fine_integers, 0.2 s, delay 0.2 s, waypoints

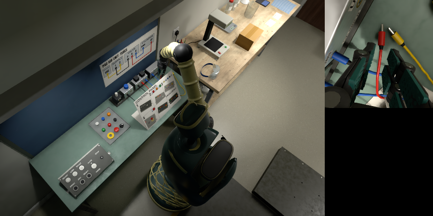R 638 -491 84, -2 9 -100, -97 -24 0, 23. Base. Camera -24 521 1603, 25 -42 -87, -78 -62 8
63839,-49128,8378,-24261,18955,1108,2317,0,0,0

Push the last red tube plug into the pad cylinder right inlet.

63830,-49928,5902,-24536,14960,5113,2361,-1,0,5
